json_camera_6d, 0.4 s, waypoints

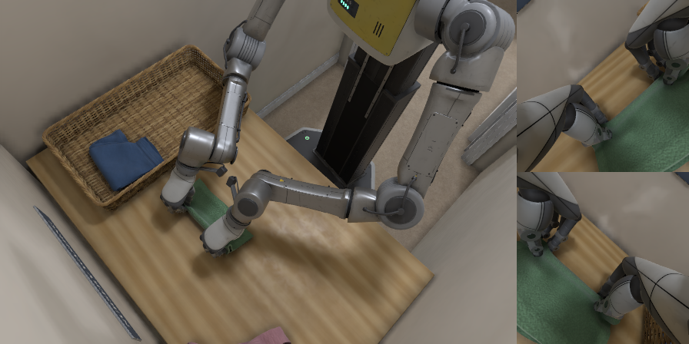R -216 99 1134, -2 42 91, -62 71 -34, 1, tips 17 39 135, 21 56 136, 7 57 137, -12 52 131. L -112 198 1090, -1 43 90, 81 -53 26, 1, tips 16 -38 135, 21 -56 136, 9 -55 137, -11 -51 132. Base. Camera 1089, 6 -46 -89
{"right": {"position": [-0.216, 0.099, 1.134], "rotation": [0.787, 0.568, -0.240, -0.617, 0.710, -0.339], "gripper": 0.001, "thumb": [0.017, 0.039, 0.135], "index": [0.021, 0.056, 0.136], "middle": [0.007, 0.057, 0.137], "ring": [-0.012, 0.052, 0.131]}, "left": {"position": [-0.112, 0.198, 1.090], "rotation": [-0.589, -0.732, 0.343, 0.808, -0.530, 0.258], "gripper": 0.001, "thumb": [0.016, -0.038, 0.135], "index": [0.021, -0.056, 0.136], "middle": [0.009, -0.055, 0.137], "ring": [-0.011, -0.051, 0.132]}, "base": [0.000, 0.000, 0.000]}

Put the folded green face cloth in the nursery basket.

{"right": {"position": [-0.206, 0.077, 1.107], "rotation": [0.787, 0.566, -0.246, -0.616, 0.702, -0.357], "gripper": 0.000, "thumb": [0.020, 0.069, 0.123], "index": [0.021, 0.040, 0.129], "middle": [0.005, 0.045, 0.131], "ring": [-0.012, 0.051, 0.131]}, "left": {"position": [-0.102, 0.175, 1.063], "rotation": [-0.589, -0.734, 0.339, 0.808, -0.522, 0.273], "gripper": 0.000, "thumb": [0.020, -0.070, 0.123], "index": [0.021, -0.041, 0.129], "middle": [0.006, -0.043, 0.131], "ring": [-0.011, -0.051, 0.132]}, "base": [0.000, 0.000, 0.000]}
